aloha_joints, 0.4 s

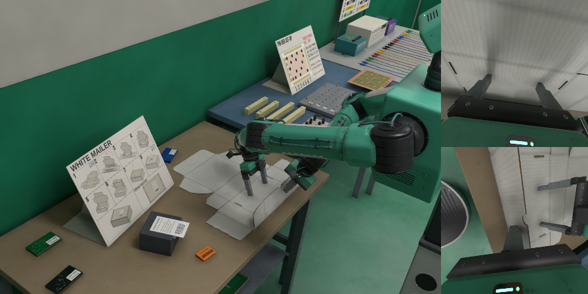R joints 54 24 -99 113 25 -84 7, 448 -28 57, 42 1 -91, 91 1 42, 0. L joints 73 1 -116 54 110 -72 48, 567 -12 18, -37 0 -93, 0 -100 0, 100. Torso joints 772. Base. Camera -146 1413 1152, 46 -72 -52, -81 -58 9
[1.269, 0.021, -2.026, 0.937, 1.917, -1.260, 0.844, 0.91, 0.941, 0.419, -1.736, 1.966, 0.431, -1.474, 0.114, 0.00, 0.772, 0.000, 0.000, 0.000]

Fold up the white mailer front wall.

[1.258, 0.020, -2.027, 0.929, 1.920, -1.259, 0.838, 0.91, 0.930, 0.406, -1.748, 1.870, 0.352, -1.406, 0.106, 0.00, 0.771, 0.000, 0.000, 0.000]
